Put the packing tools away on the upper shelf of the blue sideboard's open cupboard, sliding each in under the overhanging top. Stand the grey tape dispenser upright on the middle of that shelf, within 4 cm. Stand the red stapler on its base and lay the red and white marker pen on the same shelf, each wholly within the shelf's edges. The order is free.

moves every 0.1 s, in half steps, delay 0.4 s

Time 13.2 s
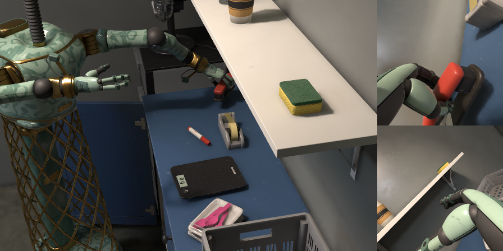C534 R446665566578494563563499422080t513490603i518589604m503590605e343670546 L522755704537588529413523543024t514478603i519443605m504439605e463684669

L407522449501476497500i499514496
L413516439501470497500
L421510434501466497500
L433504431499466498500t501479494i499515495m501510497
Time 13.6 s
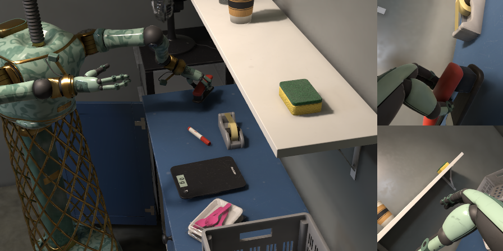C534 R446665566578494563563499422080t513490603i518589604m503590605e344670546 L500758699537588531410525536025t513479604i518443605m503440605e462684662

L442500433499466498500
L441500435498466501500
L438500437498466504500
L427500439498468504500
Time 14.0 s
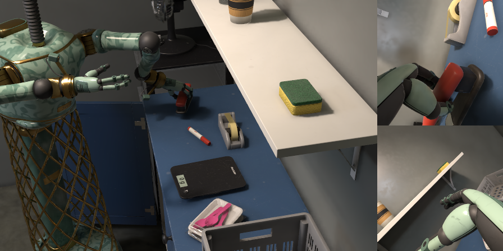C534 R446665566578494563563499422080t513490603i518589604m503590605e344670546 L483760686532586539405528516025t513479603i518443605m503440605e458683649

L414500445499470506500
L405498453497470507500
L402502460497472507500
L403516468497472507500
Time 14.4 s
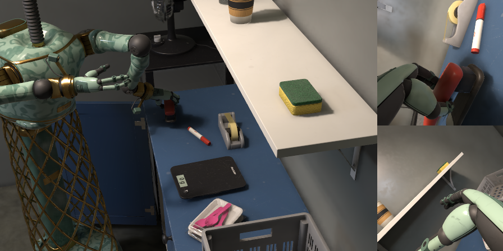C534 R446665566578494563563499422080t513490603i518589604m503590605e344670546 L470760672521587545404528491025t513479604i517444605m504440605e451679637

L408530477499474506500
L426538487499480506500
L447540495500486504500t500479494i500514496
L472526501499492503500
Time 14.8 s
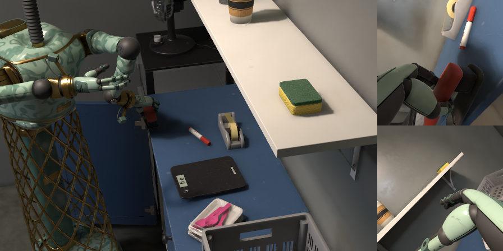C534 R446665566578494563563499422080t513490603i518589604m503590605e344670546 L450761662508588547408524471024t514479604i517444605m504440605e444680629

hold
hold
L499500503
hold
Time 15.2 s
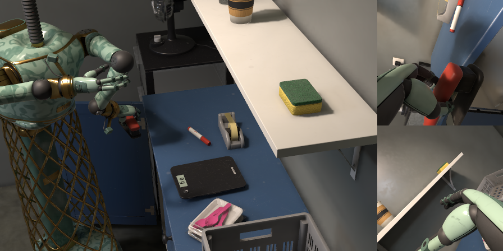C534 R446665566578494563563499422080t513490603i518589604m503590605e344670546 L435768659499588548412522459025t513479604i518444605m504440605e440689626

R499506503 L498506501t500480495i499513496
R499516503e506522499 L500516500e501514502
R498528504e504534500 L501528502e501526502
R499538503e504542500 L499538503e501536502
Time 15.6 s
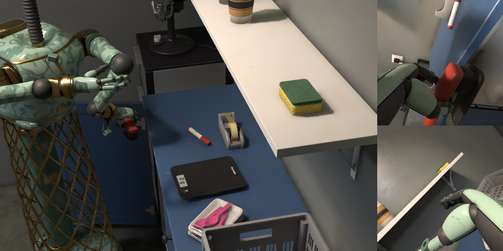C534 R446665566578494563563499422080t513490603i518589604m503590605e344670546 L435769659499588547412521458025t513479604i518443605m504440606e441690626

R500548504e505548497 L499548503e501546502
R499550506e505550497 L499550503e501550502
R498544504e503546498 L499544503e501542502
R498540504e504542500 L499540503e501538502
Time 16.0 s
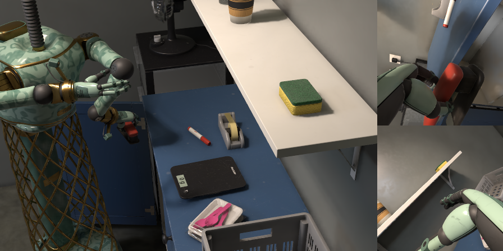C534 R446671566578494563563499422080t513490603i518589604m503590605e344677546 L435775659499588547412521458025t513479604i517443605m504440606e440695626

R498540504e504542500 L499540503e501538502
R500540504e506544499 L499540503e501538502
R500538504e506540499 L499536503e503536501
R499536503e504536500 L500534500e503534501
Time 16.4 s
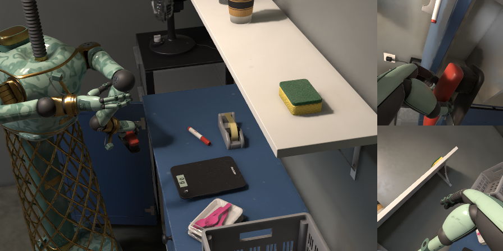C534 R446682566578494563563499422080t513490603i518589604m503590605e344686545 L435785659499588547412521458025t513479604i517443605m504440606e440706625

R499536503e504538500 L498536501e501536502
R498534504e504540500 L499536503e503534501
R498536504e504538500 L499536503e503534501
R499536503e504538500 L499534503e503534501
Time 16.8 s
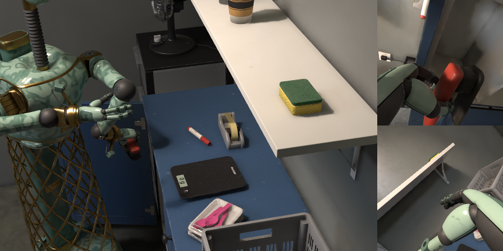C534 R446689566578494563563499422080t513490603i518589604m503590605e344693545 L435793659499588548412521458025t513479604i517443605m504440606e440712625

R499538503e504540500 L499538503t500481494e501536502
R500538504e504542500 L501538502e501538502
R499538506e504540500 L501538502e503536501
R498532504e503536501 L498532501e504532502
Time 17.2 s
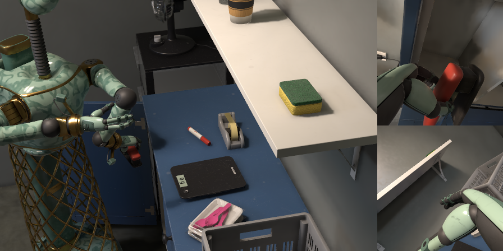C534 R446699566578494563563499422080t513490603i518589604m503590605e344703545 L435802659499588547412521458025t513479604i517443605m504440606e440722625

R499520503e502526503 L498520501t500480494m500510496e504522502
R499508503 L499508503
hold
hold
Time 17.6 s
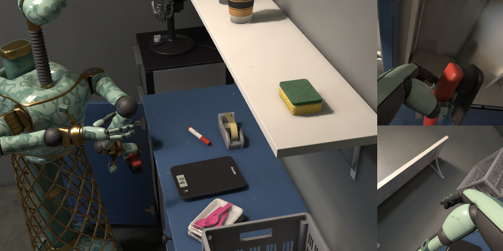C534 R446706566578494563563499422080t513490603i518589604m503590605e344710545 L435809659499588547412521458025t513479604i517443605m504440606e440729625

hold
hold
L510512524503508498500e514522510
L522524547505516497500e518544517
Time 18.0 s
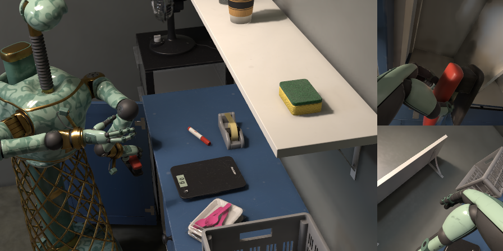C534 R446708566578494563563499422080t513490603i518589604m503590605e344713546 L435811659499588547412521458025t513479604i517443605m504440605e441732626

L532534570506524494500e508560514
L537536583505530492500
L538532585502534492500
L536526577496536490500
L531518561494536490500
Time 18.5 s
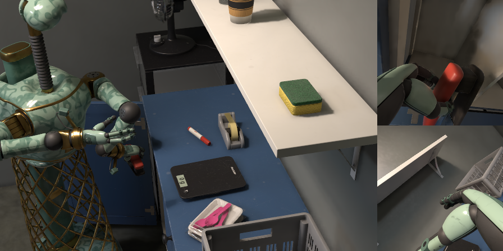C534 R446708566578494563563499422080t513490603i518589604m503590605e344713546 L437814664502587549410523464025t513479604i517443605m504440605e443737628

L525508544495536491500
L520502528497536495500
L517500520499538498500
L520498518499538503500
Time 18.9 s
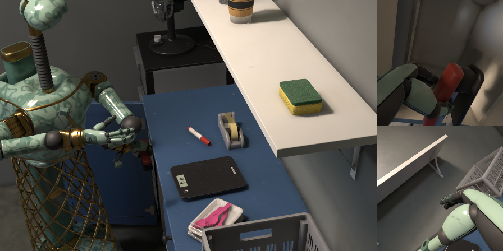C534 R446708566578494563563499422080t513490603i518589604m503590605e344713546 L447822683522586546405530490025t513479604i517443605m504440605e440758633

L525498517500534507500
L535504514501530513500
L543512513505524520500
L545526508514506522500
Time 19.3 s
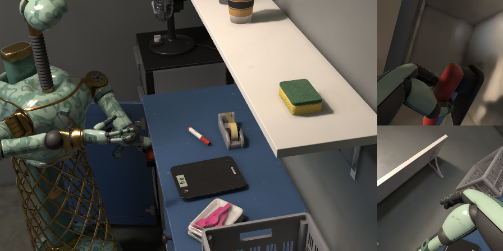C534 R446708566578494563563499422080t513490603i518589604m503590605e344713546 L452822689536586536407532516025t513479604i517443605m504440605e437768639

L542540500519488519500
L534550493520476509500t500479494i500514496
L524552490517470501500
L520554490513464494500
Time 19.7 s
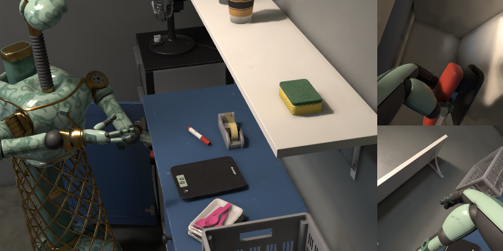C534 R446708566578494563563499422080t513490603i518589604m503590605e344713546 L461825692531590531408520535025t513479604i517443605m504440605e439768642

L519556493510464489500
L519558500503466486500
L517558508498466485500
L514556510497474488500
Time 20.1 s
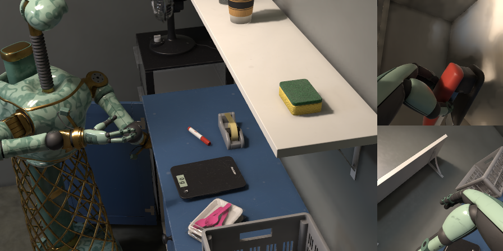C534 R446708566578494563563499422080t513490603i518589604m503590605e344713546 L468836691519586547403511520025t513479604i518444605m504440605e440764638

L509552511496482490500
L504544507
L501534502
L499526498
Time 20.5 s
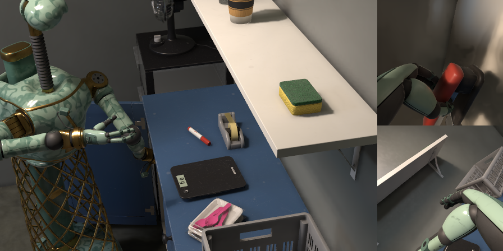C534 R446708566578494563563499422080t513490603i518589604m503590605e344713546 L472849692515583554402521495025t513479604i518444605m504440605e438771644

L499518498t500480494i499513496
L499508498
hold
Lt503482495m500510496
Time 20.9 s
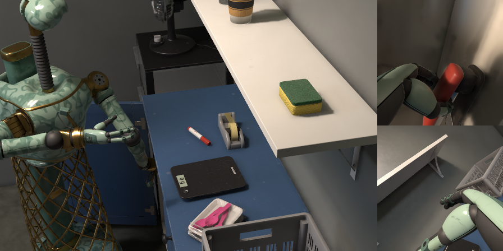C534 R446708566578494563563499422080t513490603i518589604m503590605e344713546 L473858693514583553403523489025t513479604i518444605m504440605e436777651

L501502502500500500500
Lt505485496i500509497
hold
Lt504489498i500506499m500506498
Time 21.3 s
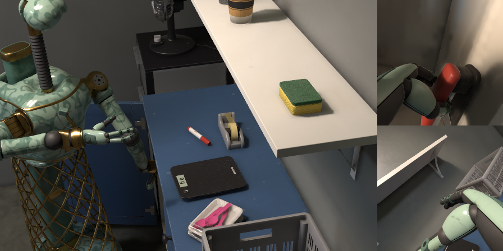C534 R446708566578494563563499422080t513490603i518589604m503590605e344713546 L473860693514583553403523489020t510477603i518446604m504442605e435777652

Lt501496500i500502500m500502500
L497500499t499501500i500499500m500499500
Lt500502500i499498500m500498500
Lt500503500i499497500m500497500
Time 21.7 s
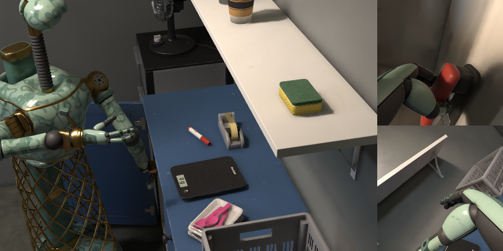C534 R446708566578494563563499422080t513490603i518589604m503590605e344713546 L473860693514583553403523489020t510477603i518447604m504442604e436777653

Lt500504500i500496500m500496500
Lt501513501i500485501m500488500
Lt502514501i500480500m500485500
L498498501t502512501i500486500m500487500
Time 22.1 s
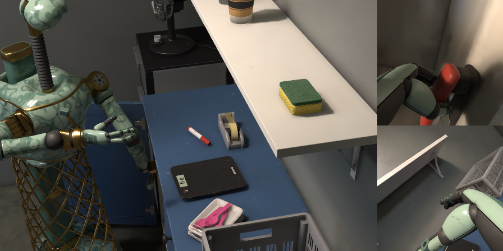C534 R446708566578494563563499422080t513490603i518589604m503590605e344713546 L473860693514583553403523489025t510479603i518444605m504440605e435777652

Li500495500m500495500
L500496500t501503500m500501500
L497486495
L494470487501502497500
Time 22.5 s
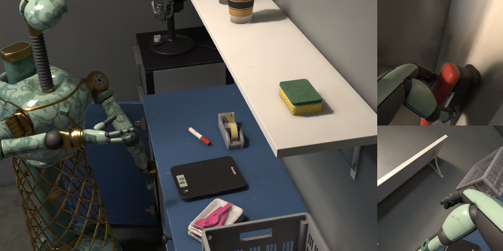C534 R446708566578494563563499422080t513490603i518589604m503590605e344713546 L473860693514583553403523489054t511492605i518426605m504425605e435777652

L490444480501502494500e502466442
L486420481500500493500e501450429
L472412489493496493500
L456420501484490493500e513446457
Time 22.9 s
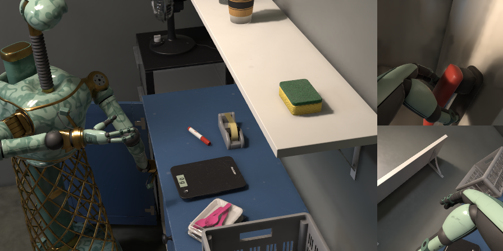C534 R446708566578494563563499422080t513490603i518589604m503590605e344713546 L472857691515583553403524490056t512495605i518426605m504426605e436775649

L437438513477486493500e522460482
L428454521473482491500
L429470523475476490500
L433480518478472490500
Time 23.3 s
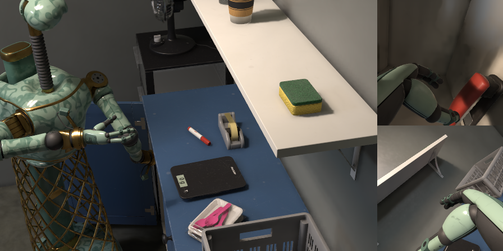C534 R446708566578494563563499422080t513490603i518589604m503590605e344713546 L467839689518585549405528486056t512495605i518426605m504426605e437764636

L440486509481472488500
L446488503485470488500
L450490496491466489500
L456492485495466491500
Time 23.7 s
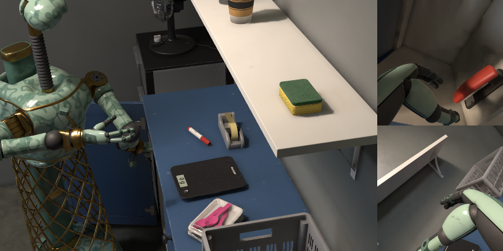C534 R446708566578494563563499422080t513490603i518589604m503590605e344713546 L452832692517592535411530465056t512495605i518426605m504426605e439762636

L461490475496466493500
L465486466497466495500
L470484462497470499500
L476484465499478503500
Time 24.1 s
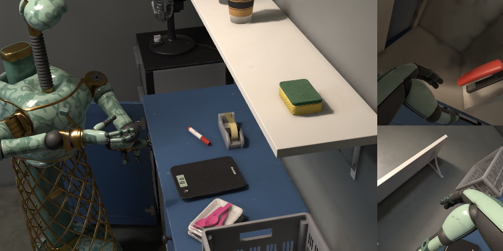C534 R446708566578494563563499422080t513490603i518589604m503590605e344713546 L441829690517593532425534443056t512495605i518426605m504426605e439761634

L487492480499488503500
L496498493
hold
hold
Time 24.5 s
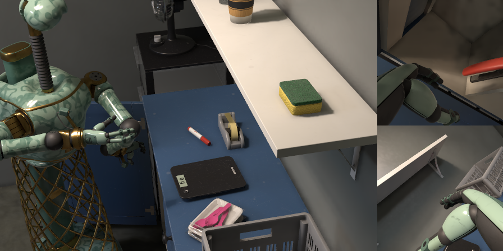C534 R446708566578494563563499422080t513490603i518589604m503590605e344713546 L434826683511593534440534428056t512495605i518426605m504426605e440753631

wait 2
L502502503
L504504507
L503504505
hold
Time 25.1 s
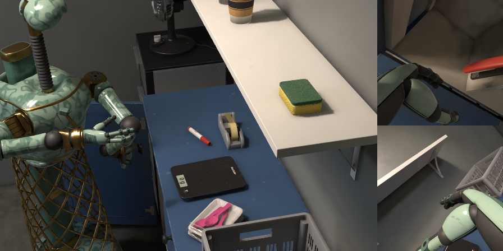C534 R446708566578494563563499422080t513490603i518589604m503590605e344713546 L434825681510593534441533427056t512495605i518426605m504426605e441752630

hold
hold
Lt500502500i499498500m500503499
Lt500506500i498493500m500515493
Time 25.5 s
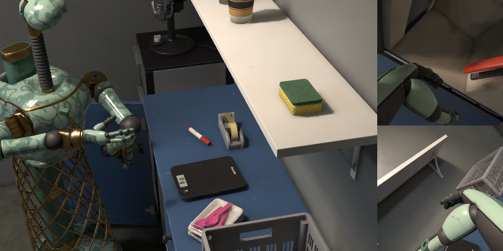C534 R446708566578494563563499422080t513490603i518589604m503590605e344713546 L434826682510593534441533427056t512495605i518426605m504426605e441752631

Lt500511500i496489500m500532477
Lt500513499i496488499m501532464
Lt500510498i498492498m500521466
Lm500508482
Lt501502499i499497499m501502494
Li499499500m500500496
hold
